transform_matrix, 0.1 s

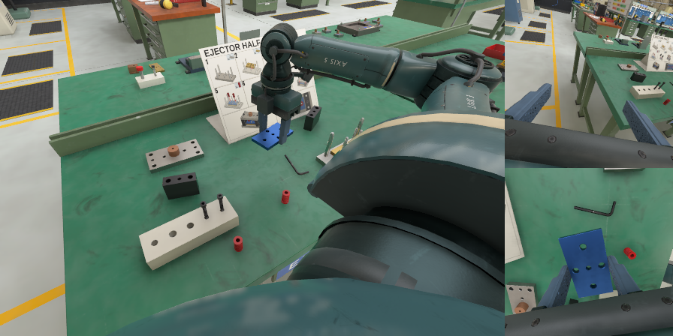R 380 -434 147, 0 0 -100, -100 1 0, 56. L 278 390 265, 79 -53 -32, -56 -83 0, 110. Base. Head -46 45. Camera 86 -58 496, 49 -50 -71, -72 -70 0
right matrix: -0.009 -1.000 -0.002 0.380 -1.000 0.009 0.001 -0.434 -0.001 0.002 -1.000 0.147; gripper: 0.056
left matrix: 0.262 -0.561 0.785 0.278 -0.178 -0.828 -0.532 0.390 0.948 0.000 -0.317 0.265; gripper: 0.110
base: 0.000 0.000 0.000
head: -0.797 0.787

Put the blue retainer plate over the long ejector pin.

right matrix: -0.044 -0.999 -0.006 0.354 -0.999 0.044 -0.001 -0.480 0.002 0.006 -1.000 0.153; gripper: 0.045
left matrix: 0.262 -0.560 0.786 0.278 -0.178 -0.828 -0.531 0.390 0.948 -0.001 -0.317 0.265
